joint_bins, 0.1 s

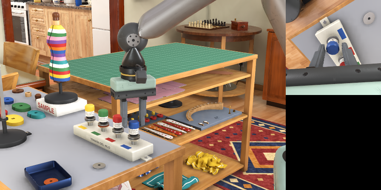R joints -7 21 11 102 -5 57 74, 514 138 95, 0 0 -100, 81 59 0, 37. Torso joints 392. Base. Camera 207 1084 465, 27 -92 -29, -96 -28 0

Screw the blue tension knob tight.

133 129 135 128 125 128 92 85 128 128 128 128
